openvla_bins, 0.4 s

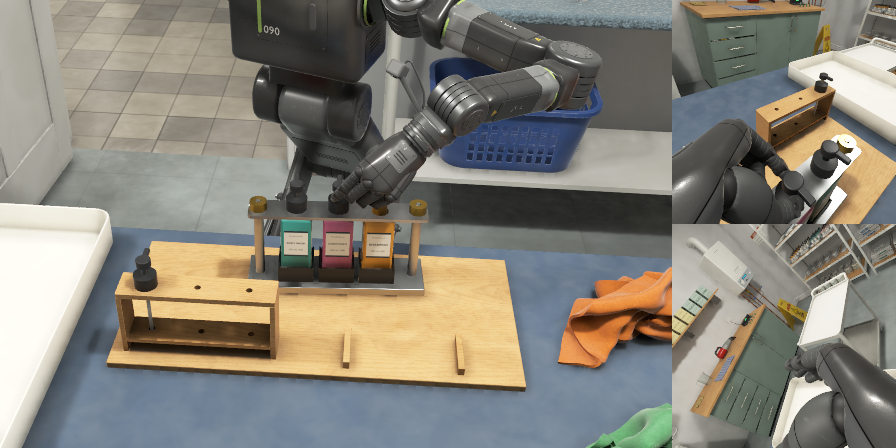R -419 -436 1259, 15 72 -68, -98 19 -2, 96, tips 15 -12 123, 21 106 124, 4 106 125, -13 107 122, -28 104 102. L 8 -49 1335, -61 44 66, 43 -51 74, 7, tips 16 -29 125, 16 -57 126, 7 -45 62, -11 -43 56, -22 -42 51. Base. Camera 933, 3 -81 -59

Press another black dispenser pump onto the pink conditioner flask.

128 128 128 128 128 128 255 128 128 128 128 128 128 128 128 128 128 128 128 128 128 128 140 120 116 128 128 128 69 127 137 128 127 114 128 128 128 132 128 129 132 127 129 130 128 128 128
